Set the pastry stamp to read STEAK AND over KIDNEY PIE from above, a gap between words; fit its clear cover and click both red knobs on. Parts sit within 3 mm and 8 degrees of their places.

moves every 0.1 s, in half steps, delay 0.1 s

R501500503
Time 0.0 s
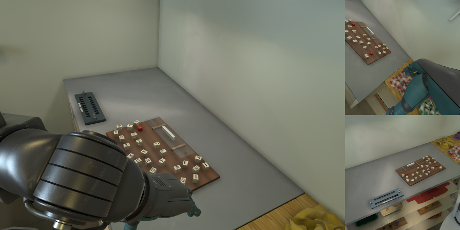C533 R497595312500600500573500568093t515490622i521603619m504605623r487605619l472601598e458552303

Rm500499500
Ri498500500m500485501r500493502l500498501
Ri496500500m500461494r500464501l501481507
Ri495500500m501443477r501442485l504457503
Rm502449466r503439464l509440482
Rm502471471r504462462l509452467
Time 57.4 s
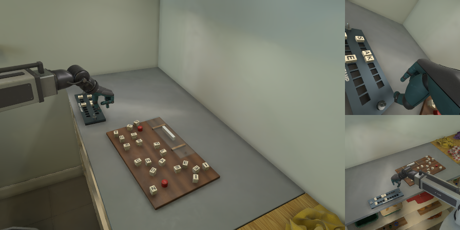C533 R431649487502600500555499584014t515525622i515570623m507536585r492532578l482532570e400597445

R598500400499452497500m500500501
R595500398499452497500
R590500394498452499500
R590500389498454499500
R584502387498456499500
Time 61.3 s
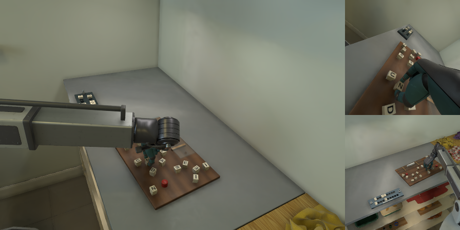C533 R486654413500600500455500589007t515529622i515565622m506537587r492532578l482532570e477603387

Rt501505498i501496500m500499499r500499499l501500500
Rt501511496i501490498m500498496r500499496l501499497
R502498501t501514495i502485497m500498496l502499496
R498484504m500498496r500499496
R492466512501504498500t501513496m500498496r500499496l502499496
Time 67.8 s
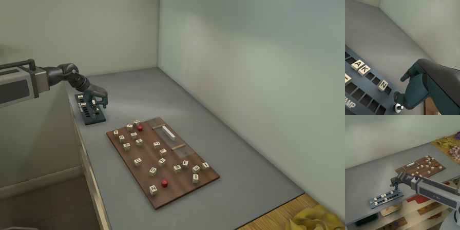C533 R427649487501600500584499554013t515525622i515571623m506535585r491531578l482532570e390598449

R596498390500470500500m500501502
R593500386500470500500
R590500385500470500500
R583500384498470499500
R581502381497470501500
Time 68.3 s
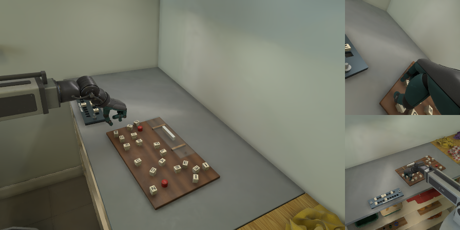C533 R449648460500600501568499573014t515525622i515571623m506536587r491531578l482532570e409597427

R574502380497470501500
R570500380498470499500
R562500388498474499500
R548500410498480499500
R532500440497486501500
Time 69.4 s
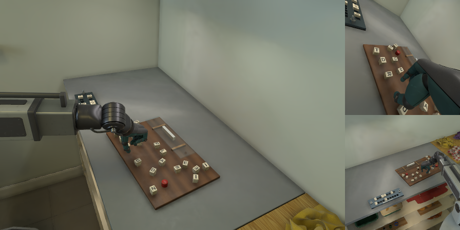C533 R470649423500600500543500590014t515525622i515571623m506536587r491531578l482532570e437597392

hold
R498500504
hold
hold
hold
B500495500
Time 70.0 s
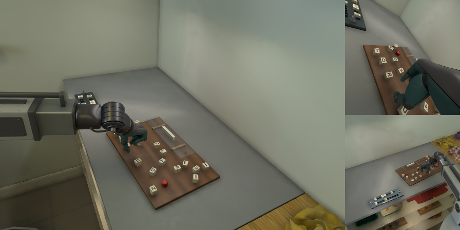C533 R469648423500600500543500590014t515525622i515571623m506536587r491531578l482532570e436597393

B500483500
B500467500
B500454500
B501448500
B501449500
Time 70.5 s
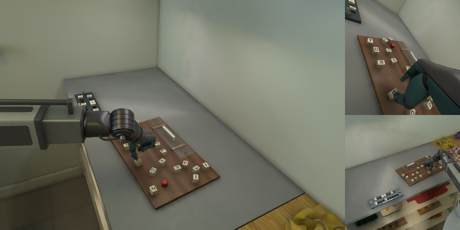C533 R480648412500600500543500590014t515525622i515571623m506536587r491531578l482532570e445597384

B500457501
B500470501
hold
hold
hold
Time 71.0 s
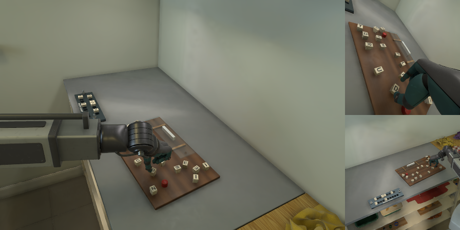C533 R491649401500600500543500590014t515525622i515571623m506536587r491531578l482532570e458597370

R502500501
hold
hold
hold
hold
R503512499
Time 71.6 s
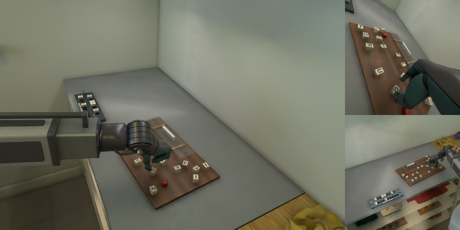C533 R491648401500600500543500590014t515525622i515571623m506536587r491531578l482532570e458597371

R502522495
R502528496
R500526500
R502516501
R502506501
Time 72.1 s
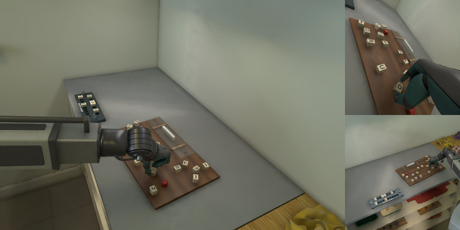C533 R491654401500600500543500590014t515525622i515571623m506536587r491531578l482532570e458602370

hold
hold
Rt500503500i501493499
Rt500505500i501492499
hold
Rt500504500i500499500
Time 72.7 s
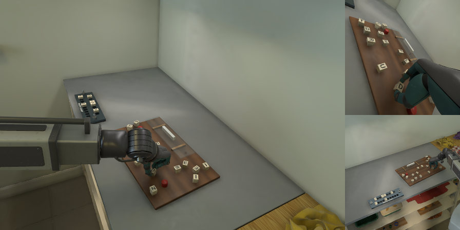C533 R491654401500600500543500590008t515528622i516564622m506536587r491531578l482532570e458602370

Rt500502499i500502500
Rt501507497i501495499m500499497r500499497l501500499
Rt501512496i502488498m500498496r501499496l501499496
Rt501512496i502487497m500498496l502499496
R501490503i502487497m500498496r500499496l502499496
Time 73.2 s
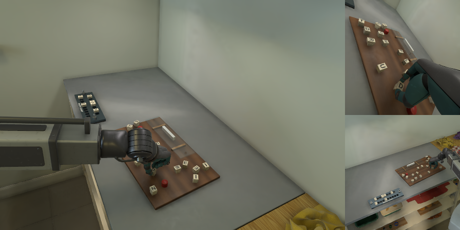C533 R491654401500600500543500590004t516531621i516564623m506535584r492531576l482532567e458602370

R499472508t501513496i501486496m500498496r500499496l501499496
R485460533500506500500m500499496r500499496l501499496
R465460572500512500500m500499496r500499496l501499496
R447472603500518500500i502487497m500499496r500499496l501500497
R437484621500522500500m500499496r500499496l500500498
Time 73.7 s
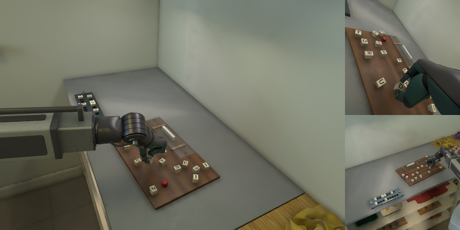C533 R486646411500600500548500588003t515531621i516563622m507533578r492529571l484530561e453596376

R431496623500522500500m500499496r500499496l500500498
R427500623500522500500m500499496r500499496
R423502617502522501500
R421502616503522499500m500500497r500500497l500501499
R417500614503522499500
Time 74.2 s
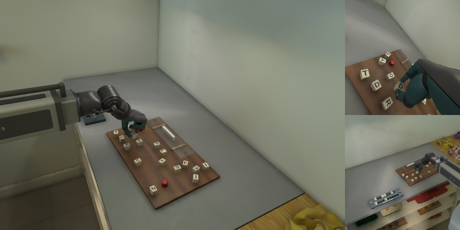C533 R466645443500600499565501576002t515531621i516564622m507531573r492528567l484530558e433594403

R414500612502522501500
R412500607502522501500m500501498r500501498
R407500607500522500500
R405500602500522500500
R401500602502522501500
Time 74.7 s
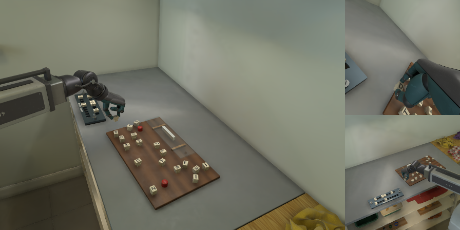C533 R440645475501600499580500560002t515531621i516564622m507533570r492529565l483531557e405595435

R406506591502522501500
R410514582501520503500
R429520564501516503500
R456524539502510501500
R480520520
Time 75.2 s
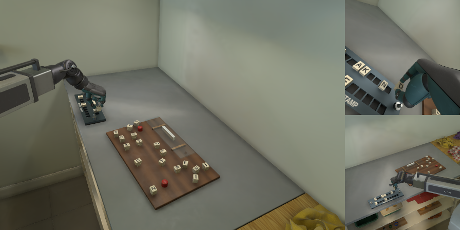C533 R420648493501600499588500547002t515531621i516564622m507533570r492529565l483531557e389597453

hold
R500502500
hold
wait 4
R505498498
hold
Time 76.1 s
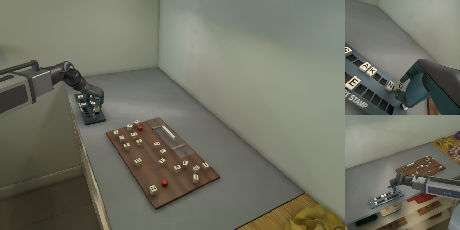C533 R418650495501600500589499546002t515531621i516564622m507533570r492529565l483531557e386599455

R503500497
hold
hold
hold
R500504500502502496500
R498508499503502493500
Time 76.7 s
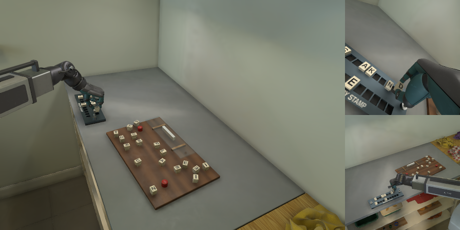C533 R418651494502600500589498546002t515531621i516564622m507533570r492529565l483531557e386599455

R498512499502500495500
R501512498
R503512499
R503512499
R503512499
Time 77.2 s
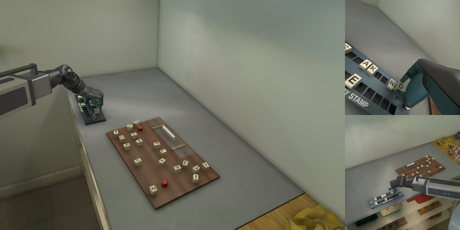C533 R418653494504600501589496546002t515531621i516564622m507533570r492529565l483531557e384602454

R502510501
R502510501
R503510499
hold
R503502499
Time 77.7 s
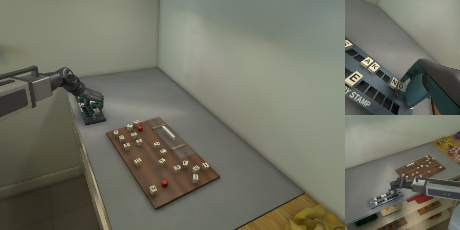C533 R418656494504600501589496546002t515531621i516564622m507533570r492529565l483531557e384604454

hold
hold
Rt501509498i502490498
Rt500503500i500497500
Rt500499500i500501500r500499500
Rr500499500
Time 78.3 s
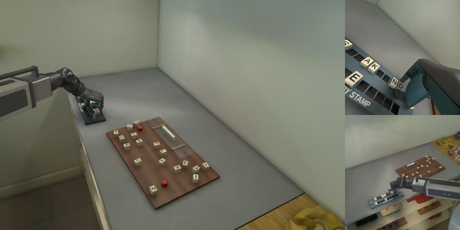C533 R418656495504600501589496546004t515530622i515565623m507533570r492528565l483531557e384605454

Rt500499500r500500499
Rt500499500i500501500r500501500
Rt500498500i500502500
Rt500497500i500502500
Rr500500499
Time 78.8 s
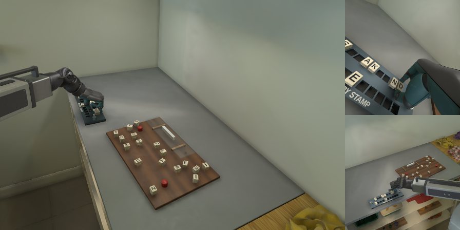C533 R418656494504600501589496546006t515529621i516567623m507533570r492529566l483531557e384605454

Ri500500499
Ri500499500
hold
R503496499
R505480498
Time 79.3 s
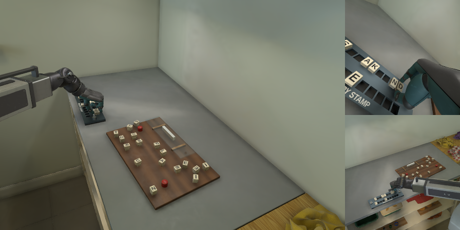C533 R418656494504600501589496546008t515527621i516567623m507533570r493529565l483531557e384605454

R516464490500498500500t500498500i499501500m500500504r500500503l500500503
R547456464500490500500i499502500m500501505r499501505l499500505
R579460437500480500500i499503500m500502511r499501505l499501510
R601474418501476503500i500503500m500501506l499501506
R610490414499476502500m500501504r500501503
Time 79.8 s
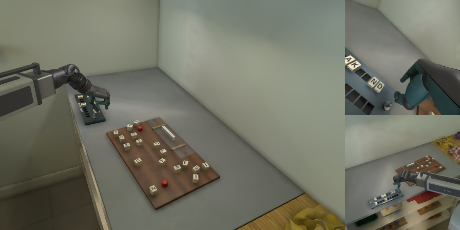C533 R429647485504600502584496554011t515525621i515569623m507534578r492529571l482531564e392598446

R610498412499474502500m500501503r500501503l500501502
R610498414500474500500r500501503l500501503
R610500412500474500500m499502507r500501503
R610500414498474499500t500500501r499501503l500501502
R610500412498474499500l500500502
